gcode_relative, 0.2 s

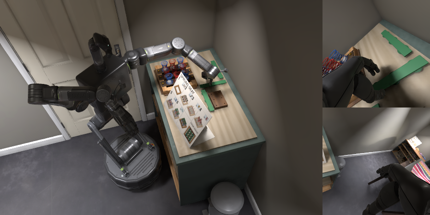R 399 -174 463, 0 0 -100, 100 0 0, 96, tips 15 -12 123, 21 106 124, 4 106 125, -13 107 122, -28 104 102. L 349 642 74, 0 0 -100, 79 -61 0, 45, tips 15 -17 124, 24 -77 125, 6 -76 125, -10 -41 66, -22 -39 59. Base. Camera 1108 -592 1607, -45 42 -79, 75 66 -8

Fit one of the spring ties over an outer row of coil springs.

T2 G91 G1 X-0.2 Y0.1 Z-4.4 A0.0 B0.0 C0.0 S43.1
T2 M100 (thumb) 0.1 -1.3 0.0
T2 M100 (index) 0.0 0.8 0.0
T2 M100 (middle) 1.1 -0.4 0.0
